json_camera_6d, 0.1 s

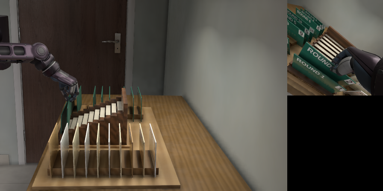R -273 11 1278, 0 93 36, 99 -3 10, 0, tips 13 33 104, 20 44 105, 6 45 105, -9 36 47, -19 35 43. Base. Camera 521, 4 -96 -26
{"arm": {"position": [-0.273, 0.011, 1.278], "rotation": [-0.102, -0.360, 0.927, 0.995, -0.034, 0.096], "gripper": 0.000, "thumb": [0.013, 0.033, 0.104], "index": [0.020, 0.044, 0.105], "middle": [0.006, 0.045, 0.105], "ring": [-0.009, 0.036, 0.047], "little": [-0.019, 0.035, 0.043]}, "base": [0.000, 0.000, 0.000]}

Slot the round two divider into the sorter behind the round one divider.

{"arm": {"position": [-0.273, 0.017, 1.280], "rotation": [-0.048, -0.356, 0.933, 0.999, -0.019, 0.044], "gripper": 0.000, "thumb": [0.014, 0.044, 0.100], "index": [0.018, 0.038, 0.102], "middle": [0.005, 0.040, 0.103], "ring": [-0.009, 0.036, 0.046], "little": [-0.018, 0.036, 0.043]}, "base": [0.000, 0.000, 0.000]}
